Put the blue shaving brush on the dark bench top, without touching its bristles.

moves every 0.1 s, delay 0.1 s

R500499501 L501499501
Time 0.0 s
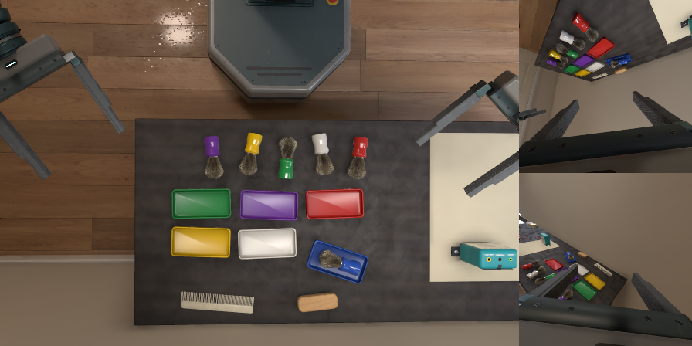C587 R436670258549534420415495447128e380691381 L590679252436547439574516434128e673707339

L500501500500501499500
L498503497500502497492
L495507492499505493500
L492511486498508489493
L489516481498511485500
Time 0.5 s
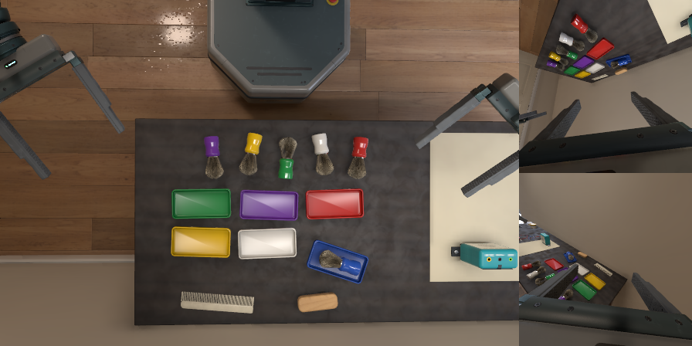C587 R436670258549534420415495447128e380691381 L589680251436549441573514433120e673706337

L487519477498513482493
L487521475498514481500
L487522474498514480492
L487522474498514480500
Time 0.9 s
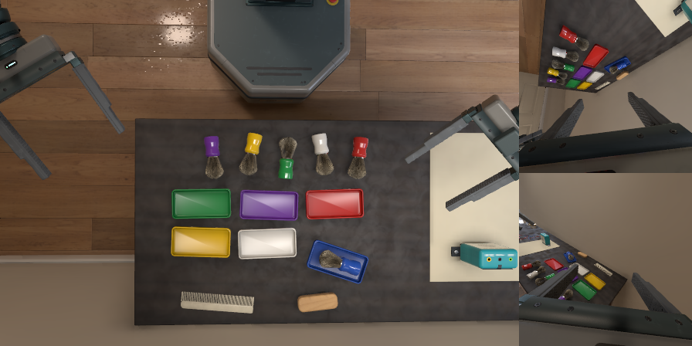C587 R436670258549534420415496447128e380691381 L585686244438559448564500423106e670702327

L487522474497514479493
L487521474497514479500
L487521474497514479493
L488521473498514480500
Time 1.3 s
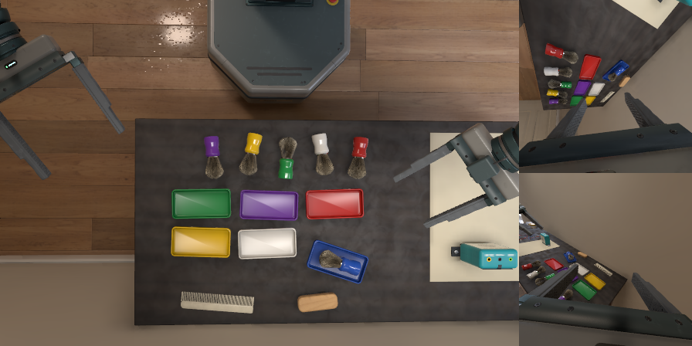C587 R436670258549534420415495447128e380691381 L580694235445570455550484415091e664697315

L488521473498514480493
L488521473498514480500
L488521473497514479493
L488520473497514479500
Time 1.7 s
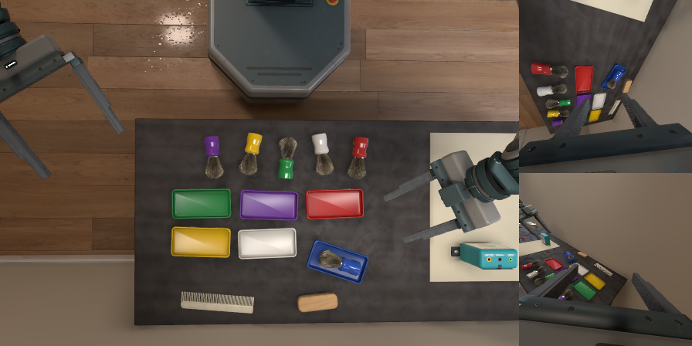C587 R435670258549534420415496447128e380691381 L576701226455581462531473409077e656692303

L489520473497514479492
L490519473497514480500
L491520475497514480493
L492519476497515480500
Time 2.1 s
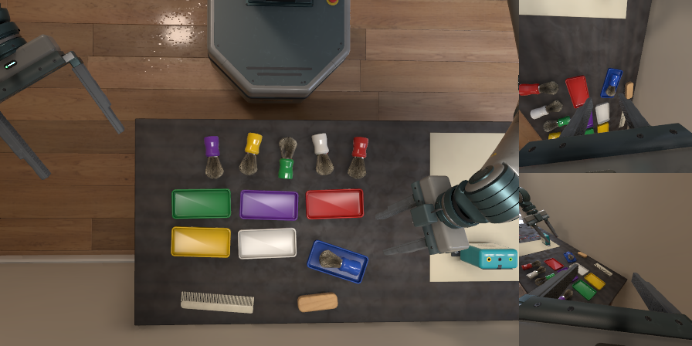C587 R435670258549534420415496447128e380691381 L572708217469588465509466406062e647687294

L493519477497514479493
L494518478498514479500
L494518479498514479500
L493523477498512484500
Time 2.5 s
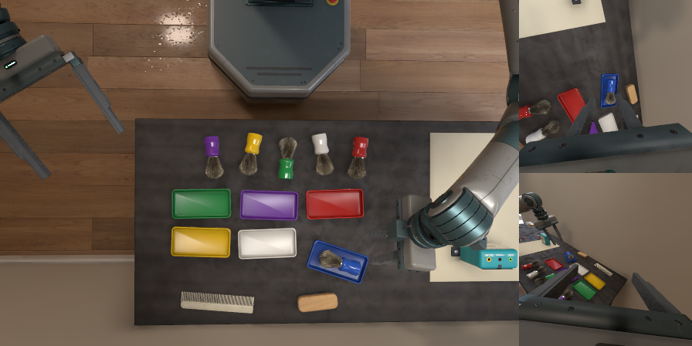C587 R435670258549534420415496447128e380692381 L569714209484593467486464408048e638682286

L491532473498507490500e469503489
L491535474e472509493
L493531480e478511497
L497521488
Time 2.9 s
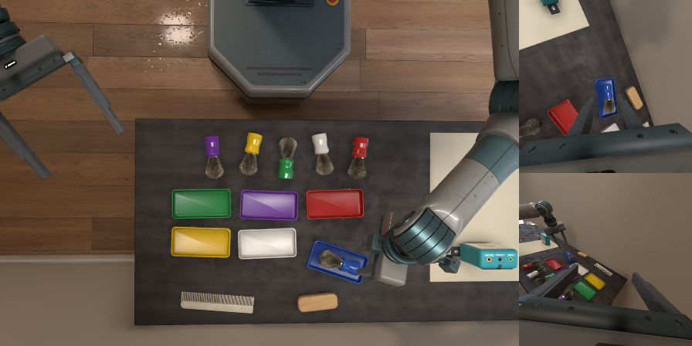C587 R435670258549534420415496447128e380691381 L566723201494594467471466410048e629681282

hold
hold
hold
hold
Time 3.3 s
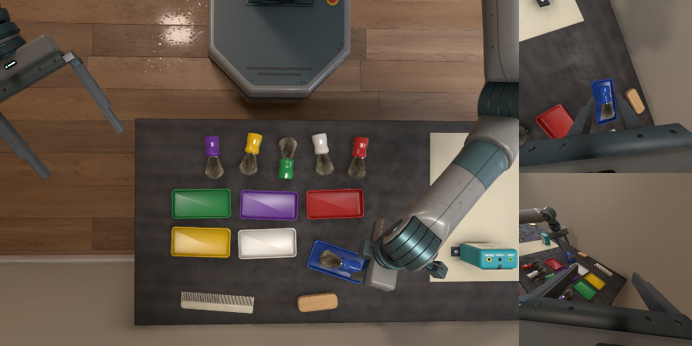C587 R435670258549534420416496447128e380691381 L565729198494594466471466410048e626682282

hold
hold
hold
L502498502
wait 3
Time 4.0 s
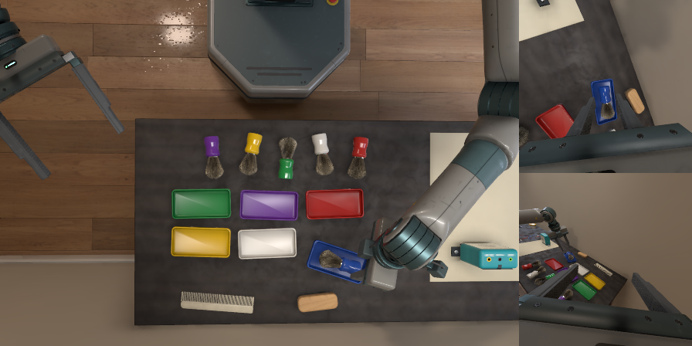C587 R435670258549534420416496447128e380691381 L565729198494594466471466411048e626683282

L501502500500501500492
L500506498
L500514495501502500500
L499521492
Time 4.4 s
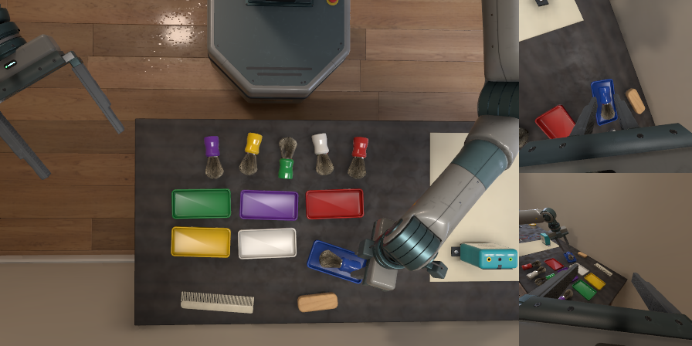C587 R435670258549534420416496447128e380691381 L565730198494594466471466411040e626683282

L499525491501502499500
L499526491
L500522492
L500518494500500500500
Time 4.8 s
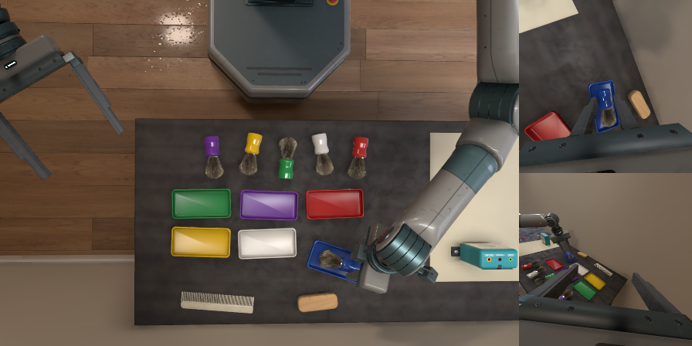C587 R435670258549534420415496447128e380691381 L565738195494594468468468411040e623684282

L500514495
L500511497
L500507498
hold
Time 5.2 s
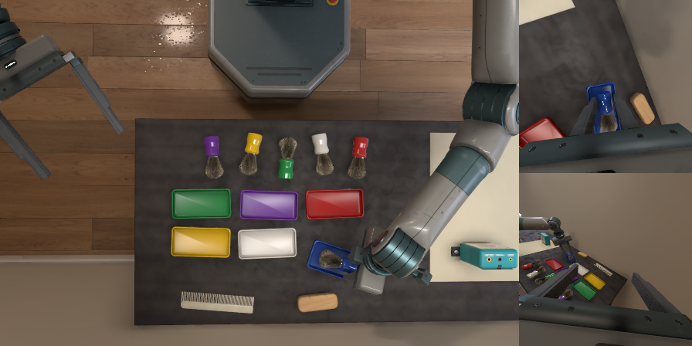C587 R435670258549534420415496447128e380691381 L564743193494595468469468411040e621686282

hold
hold
L501499501500500500460
hold
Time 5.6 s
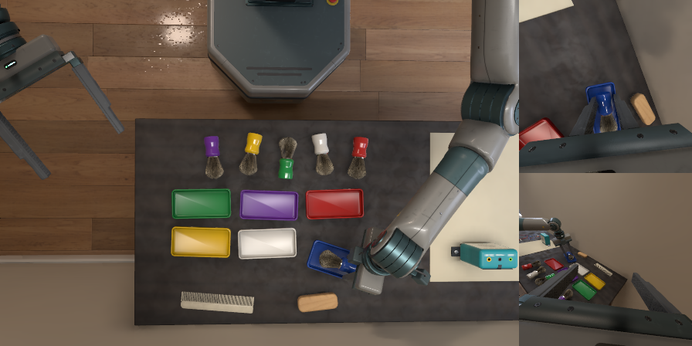C587 R435670258549534420416496447128e380691381 L564743192494594468469468411040e620686282

hold
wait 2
L501495502
L501489502
L503478504
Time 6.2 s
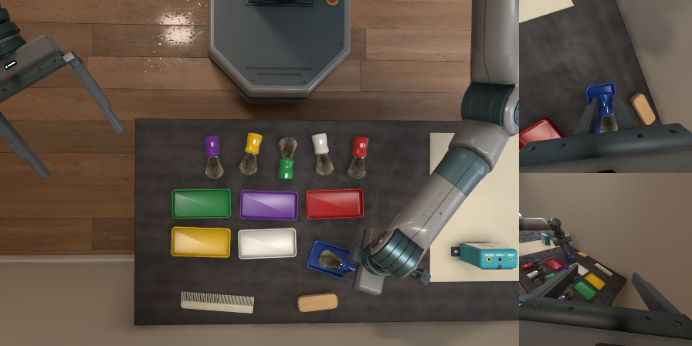C587 R435670258549534420415496447128e380691381 L564743193494595468469468411033e620686282

L506469505
L511464509
L515465512
L515472512e516493502
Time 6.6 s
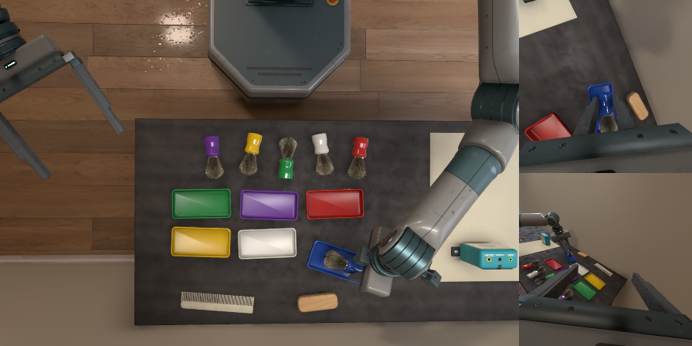C587 R435670258549534420416496447128e380691381 L566734194494594467468467411033e623683281

L512480510e511497502
hold
L504494503
hold
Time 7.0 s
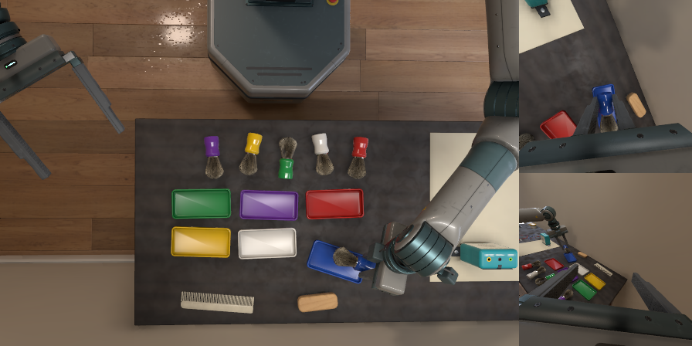C587 R435670258549534420416496447128e380692381 L570728197494594468469468411033e628681282

hold
hold
hold
L505499503
L510499505
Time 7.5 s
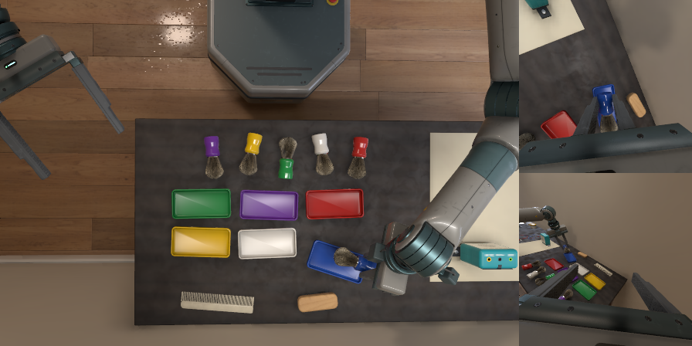C587 R435670258549534420415496447128e380692381 L570728197494595468469468411033e628681282

L521499508
L532499512501500500500
L544500516502500500500
L553502520
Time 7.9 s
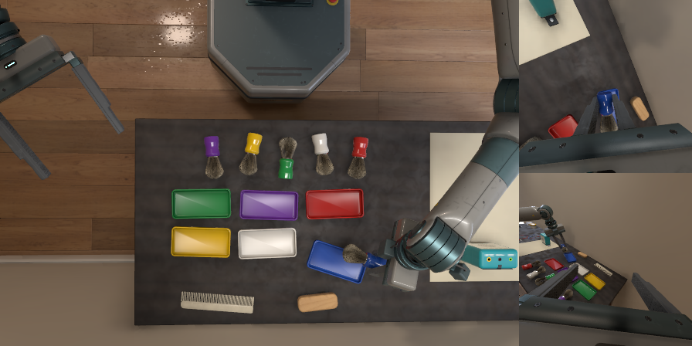C587 R435670258549534420416496447128e380692381 L577728199494595468468468411033e633681284

L556508521503500500500
L553516520
L538526515
L523534509e511517515
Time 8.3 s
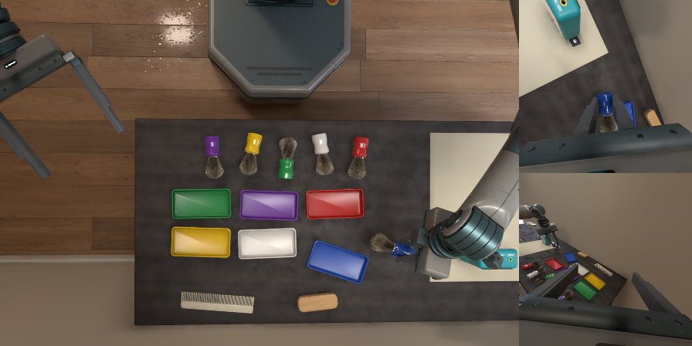C587 R436670258549534420416495447128e380692381 L593731205494595470468470410033e646682291

L510533505
L504528502500500499500
L502520501
L501514501
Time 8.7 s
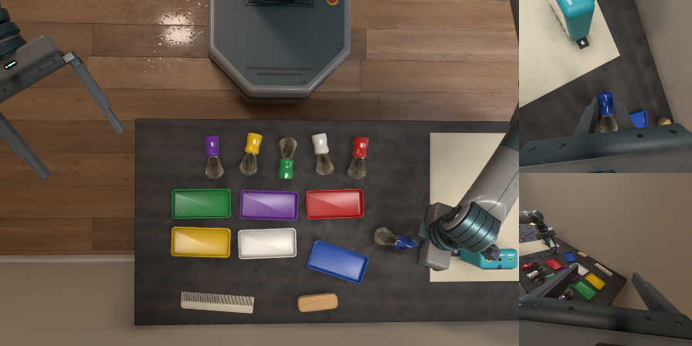C587 R435670258549534420415496447128e380692381 L597741206495596471468471410033e649687295

L501508501
L501504501500500500510
hold
hold
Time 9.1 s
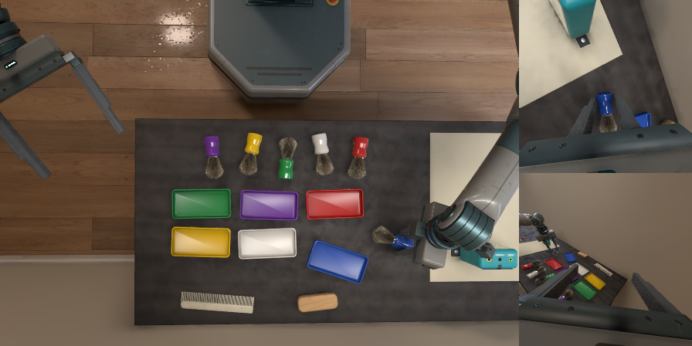C587 R435670258549534420416496447128e380692381 L597744206495596471468471410043e649688296

L501495503
L501488505
L502478507
L502468510500500500529
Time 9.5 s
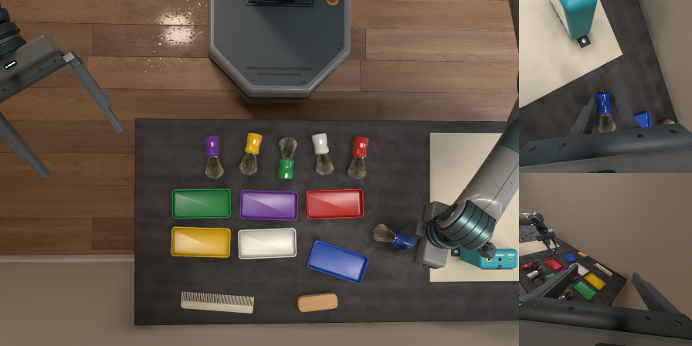C587 R435670258549534420416496447128e380692381 L597743207495596471468471410043e649688296

L503457513
L503449515500500500540
L504446515500500500521
L503449515500500501515
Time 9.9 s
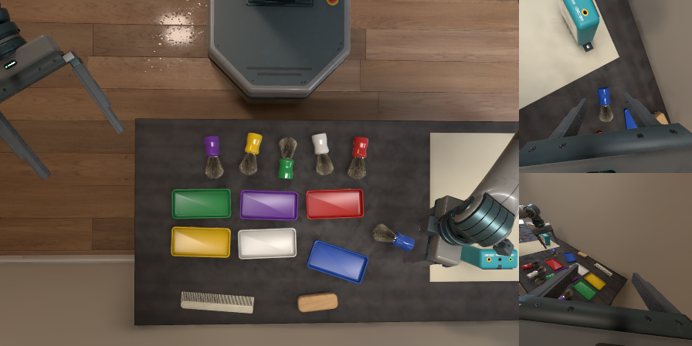C587 R435670258549534420416496447128e380692381 L598730211495595471468471410093e653683296

L502459512
L502471509e502490497
L501483505e498496497
L501491503
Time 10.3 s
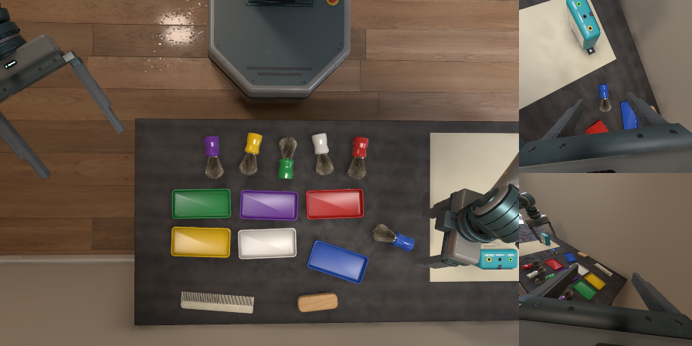C587 R435670258549534420416496447128e380692381 L599717214495595470468470410100e656678295

hold
hold
hold
hold
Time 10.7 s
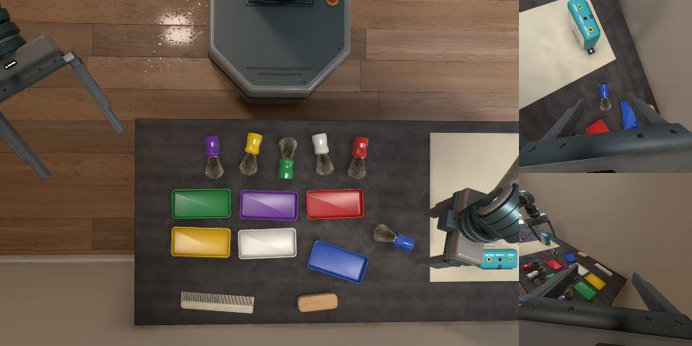C587 R435670258549534420416496447128e380692381 L599716214495595471468471410100e656677295

hold
hold
hold
hold
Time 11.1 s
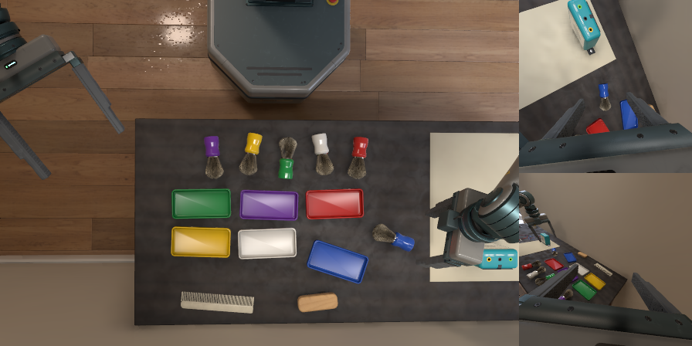C587 R435670258549534420416496447128e380692381 L599716214495595471468471410100e656677295

hold
